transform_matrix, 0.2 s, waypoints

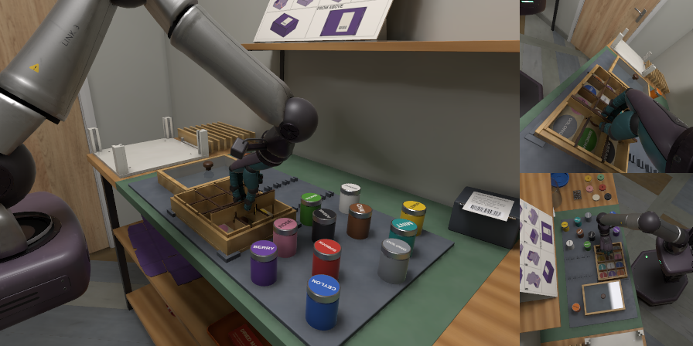R 464 -43 74, -1 5 -100, -4 100 5, 1, tips 14 39 125, 21 55 126, 3 55 126, -10 40 66, -21 39 60. Base. Camera 93 -549 394, 59 72 -37, 77 -64 -1
matrix: -0.999 -0.043 -0.010 0.464 -0.043 0.998 0.052 -0.043 0.008 0.052 -0.999 0.074; gripper: 0.001; thumb: 0.014 0.039 0.125; index: 0.021 0.055 0.126; middle: 0.003 0.055 0.126; ring: -0.010 0.040 0.066; little: -0.021 0.039 0.060
base: 0.000 0.000 0.000

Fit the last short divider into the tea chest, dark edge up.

matrix: -0.999 -0.043 -0.009 0.464 -0.044 0.998 0.052 -0.043 0.007 0.052 -0.999 0.067; gripper: 0.000; thumb: 0.014 0.045 0.123; index: 0.021 0.052 0.125; middle: 0.004 0.054 0.125
